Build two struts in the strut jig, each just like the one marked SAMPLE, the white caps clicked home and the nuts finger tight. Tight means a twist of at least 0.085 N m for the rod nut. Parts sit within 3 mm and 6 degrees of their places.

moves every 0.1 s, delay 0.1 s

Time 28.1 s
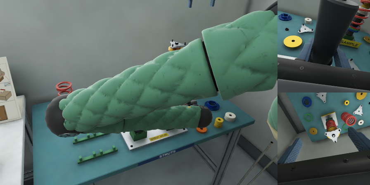C534 R575546504500600500405500470110e695531497 L542643452462526589592500539045e454588356

hold
hold
L502498499
L502500499
L501502499
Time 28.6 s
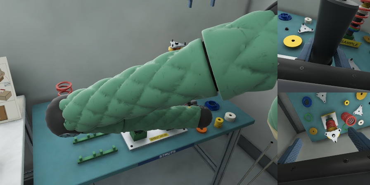C534 R575546504500600500405500470110e695531497 L543643452462526589592500539045e454589356

L501502499
L501502498
L502502498
L501504498
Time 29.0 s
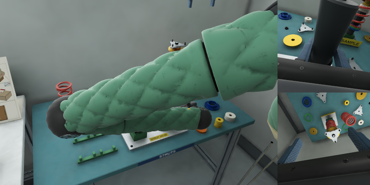C534 R575546504500600500405500470110e695531497 L543645452462526589592500539045e455590356

L501507498
L501496499500500500500
hold
hold
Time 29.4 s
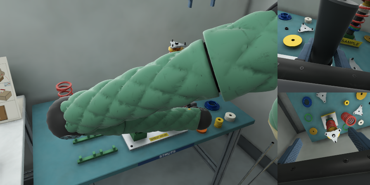C534 R575547504500600500405500470110e695531497 L542645452462526589592500539045e455590355

L502496498
hold
hold
L502492498
